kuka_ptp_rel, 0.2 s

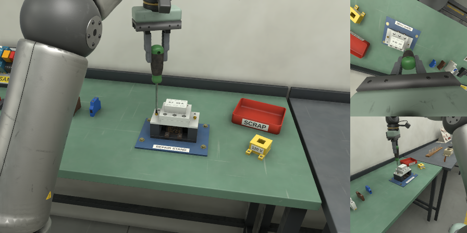R joints 23 25 16 64 -7 92 -35, 574 -125 240, -1 0 -100, -45 90 0, 31. Torso joints 415. Camera -161 -262 535, 84 9 -54, 14 -99 4

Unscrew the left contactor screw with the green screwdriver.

PTP_REL {A1 2.61, A2 0.50, A3 4.22, A4 -0.24, A5 -1.68, A6 0.64, A7 -24.90}
GRIP(22.1)
